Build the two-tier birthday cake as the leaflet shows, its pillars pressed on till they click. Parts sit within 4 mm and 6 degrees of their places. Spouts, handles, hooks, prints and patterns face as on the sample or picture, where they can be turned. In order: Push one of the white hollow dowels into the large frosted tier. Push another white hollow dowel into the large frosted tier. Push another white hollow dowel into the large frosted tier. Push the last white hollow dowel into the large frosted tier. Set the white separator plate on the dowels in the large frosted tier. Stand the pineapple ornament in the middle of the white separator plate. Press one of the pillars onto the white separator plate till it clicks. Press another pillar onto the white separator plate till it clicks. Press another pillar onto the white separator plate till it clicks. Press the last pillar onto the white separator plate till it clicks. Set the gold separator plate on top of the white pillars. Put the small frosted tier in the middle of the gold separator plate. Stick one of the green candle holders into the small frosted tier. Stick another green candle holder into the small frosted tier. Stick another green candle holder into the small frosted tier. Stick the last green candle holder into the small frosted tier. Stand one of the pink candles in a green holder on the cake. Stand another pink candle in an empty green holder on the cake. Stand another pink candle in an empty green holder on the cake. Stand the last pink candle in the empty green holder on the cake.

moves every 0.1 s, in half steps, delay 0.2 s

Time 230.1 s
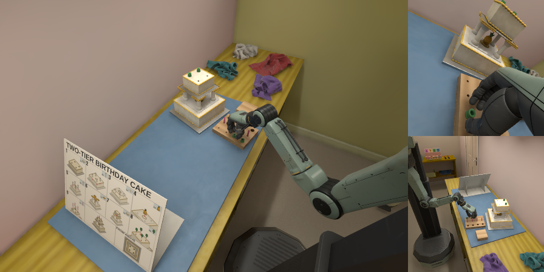C549 R540682411498600504457495590027t519533648i531580650m508579649r486548580e603650313

hold
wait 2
Rt500502501i500496500m500497501
Rt500504501i500494500m500496501
Rt500505500i500494500m500495500
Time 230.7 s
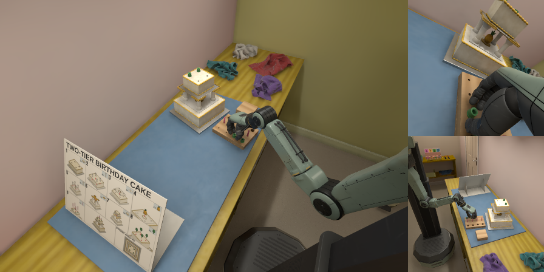C549 R540683411498600504457495590027t519533648i531580650m508579649r486548580e603650313

Rt500506500i500494500m500494500
Rt500506500i500494500m500494500
Rt500505500i500494500m500494500
Rt500501499i500493499m500494499
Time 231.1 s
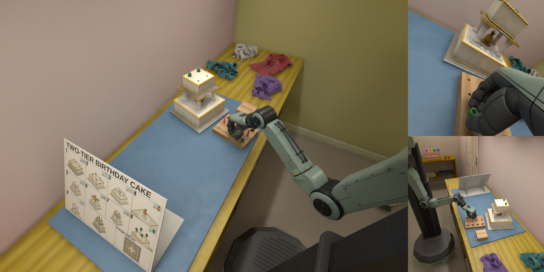C549 R540683411498600504457495590016t519538649i531573650m508573650r486548580e603650313

Rt501506498i500497499m500498499r500500499
Rt501512496i499497498m500497497r500500497
Rt502516495i498496498m499495497r500500496
R500490500t501514496r500500496
